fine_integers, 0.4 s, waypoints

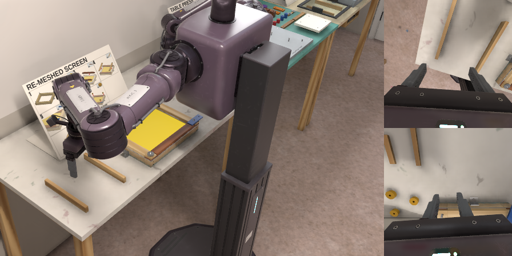R 415 -235 92, 0 0 -100, -100 -9 0, 36. L 268 387 166, 0 0 -100, 26 -97 0, 90. Base. Camera -576 1069 1131, 44 -66 -61, -80 -59 7
41486,-23492,9207,-23105,21205,7,3597,26760,38745,16612,31125,4068,51,8984,0,0,0

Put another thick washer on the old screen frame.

47940,-36825,8670,-22451,21943,-7,3597,26762,38709,16622,31132,4067,47,8984,2,-3,0
